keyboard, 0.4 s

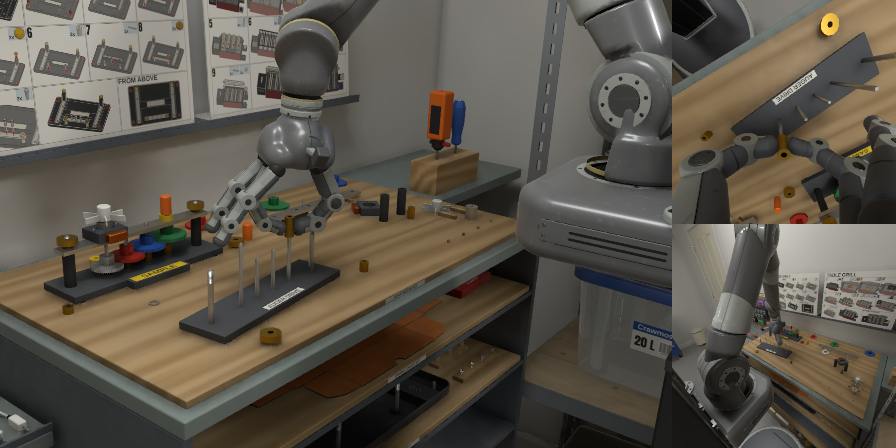R -58 389 1115, -8 100 -3, -93 -9 -34, 10, tips 0 -19 158, 30 108 169, 0 14 160, -30 108 169. Base. Camera 1375, 1 32 95, 100 -4 0

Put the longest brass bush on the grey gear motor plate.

> f35 x10
